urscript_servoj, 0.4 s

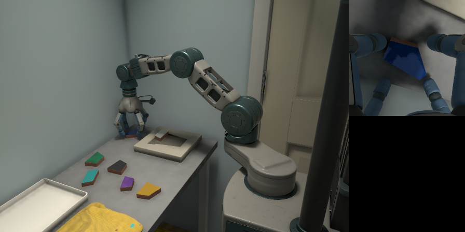R joints 40 -34 46 64 0 70 -73, 678 -162 30, 0 0 -100, 40 92 0, 82, tips 0 -51 157, 50 0 157, 0 50 157, -51 0 158. Torso joints 470. Camera -19 801 579, 42 -82 -38, -89 -45 -2
servoj([0.6996, -0.5896, 0.8030, 1.1245, 0.0035, 1.2167, -1.2729])
rq_move(124)
set_thumb([0.000, -0.051, 0.157])
set_index([0.050, 0.000, 0.157])
set_middle([0.000, 0.050, 0.157])
set_ring([-0.051, 0.000, 0.158])
set_torso([0.470])

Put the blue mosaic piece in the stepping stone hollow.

servoj([0.7035, -0.5946, 0.8167, 1.1396, 0.0034, 1.1860, -1.2717])
rq_move(137)
set_thumb([0.000, -0.048, 0.158])
set_index([0.032, 0.000, 0.158])
set_middle([0.000, 0.048, 0.157])
set_ring([-0.030, 0.000, 0.157])
